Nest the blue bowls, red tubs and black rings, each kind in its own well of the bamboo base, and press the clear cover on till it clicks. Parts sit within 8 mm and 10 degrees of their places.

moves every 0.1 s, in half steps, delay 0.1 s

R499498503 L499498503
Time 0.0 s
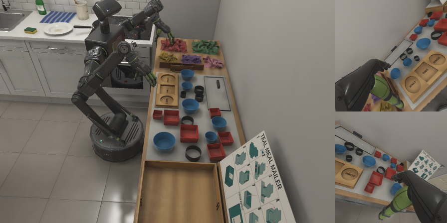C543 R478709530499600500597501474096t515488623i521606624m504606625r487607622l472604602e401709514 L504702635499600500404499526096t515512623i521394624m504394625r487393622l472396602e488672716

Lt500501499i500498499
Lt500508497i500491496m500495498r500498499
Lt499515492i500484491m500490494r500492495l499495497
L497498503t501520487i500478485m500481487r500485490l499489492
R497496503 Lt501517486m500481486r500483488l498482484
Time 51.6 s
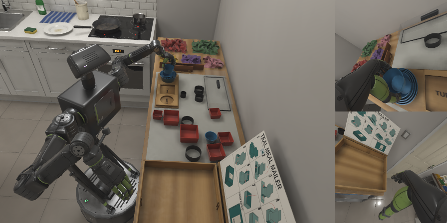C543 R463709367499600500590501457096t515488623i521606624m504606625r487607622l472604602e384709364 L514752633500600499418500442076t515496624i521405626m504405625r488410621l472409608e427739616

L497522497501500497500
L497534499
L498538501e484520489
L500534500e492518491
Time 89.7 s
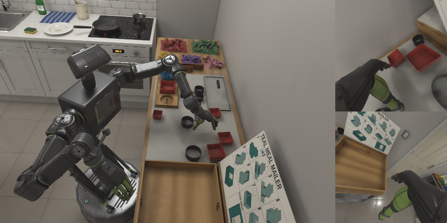C543 R463709366499600500590501457096t515488623i521606624m504606625r487607622l472604602e384709364 L568761486499600501401499490096t515517621i521394624m504389624r487389619l472392599e515695556

L545512408499498498500e507522388
L543512413499498498500e498522387
L539510420499496498500
L529508441
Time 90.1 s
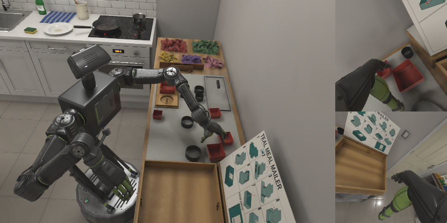C543 R463709366499600500590501457096t515488623i521606624m504606625r487607622l472604602e384709364 L577764465499600501401499488096t515517621i521394624m504389624r487389619l472392599e517700532

L518506466
L509500490
hold
hold
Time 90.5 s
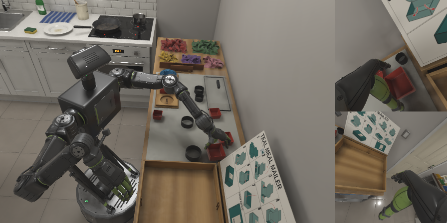C543 R463709366499600500590501457096t515488623i521606624m504606625r487607622l472604602e384709364 L581765458499600501401500487096t515517621i521394624m504389624r487389619l472392599e515704519

hold
hold
hold
hold
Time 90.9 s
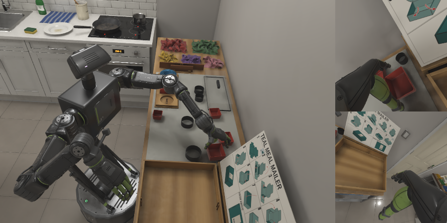C543 R463709366499600500590501457096t515488623i521606624m504606625r487607622l472604602e384709364 L581765458500600501401500487096t515517621i521394624m504389624r487389619l472392599e515704520

L498498505
hold
hold
hold
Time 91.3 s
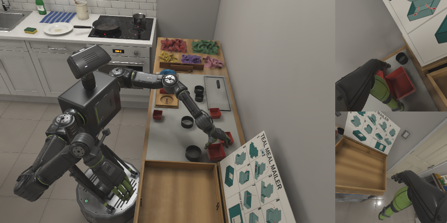C543 R463709366499600500590501457096t515488623i521606624m504606625r487607622l472604602e384709364 L581765458500600501401500487096t515517621i521394624m504389624r487389619l472392599e515704520

L499506503t500495502i500506501m500506501r501504502l500504503
L498516501
L496526500498500501500t500496502m500505501r500504502l500505503
L498526501t500498501i500499499m500503501r500504501l500504502
L499520503t500498501m500507500r500506500
